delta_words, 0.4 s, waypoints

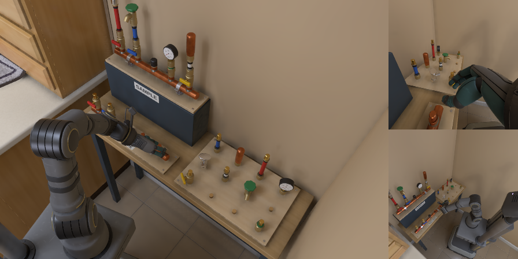R -87 971 685, 47 77 43, 68 0 -73, 28, tips 13 19 104, 18 59 105, 3 60 105. Base. Camera 1105, 3 78 62, 100 -4 0

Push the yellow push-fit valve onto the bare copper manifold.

R right 79 down 26 near 79 tipaway 1 cw 20 open 1t500500500i500499500m500500500 B500500500
